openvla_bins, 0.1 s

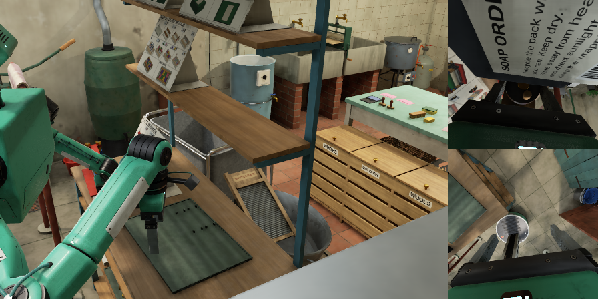R -159 194 996, 0 90 44, 5 44 -90, 110. L -552 181 1997, -26 48 84, -90 18 -39, 69. Base. Camera 1957, 0 -90 -44

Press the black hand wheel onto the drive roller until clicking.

128 128 128 128 128 128 255 129 129 129 128 128 128 137 128 128 128
